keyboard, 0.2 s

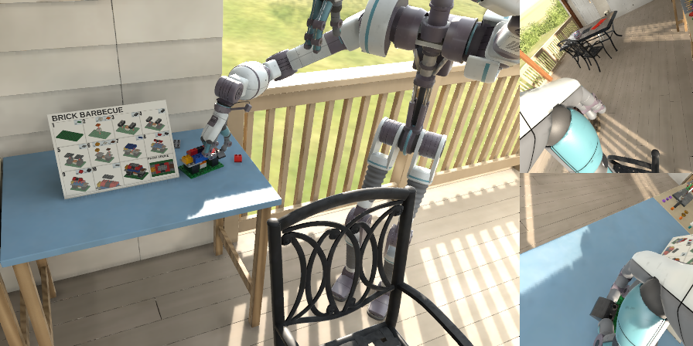R -98 917 1488, 17 97 16, -71 23 -67, 15, tips 24 33 133, 26 82 135, 9 55 81. L 179 326 1099, 0 100 0, 54 0 84, 119, tips 21 14 152, 30 -130 154, 6 -130 154. Base. Camera 1803, 4 56 83, 100 -7 0

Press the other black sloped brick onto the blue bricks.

R> a34 r5 w24 x4
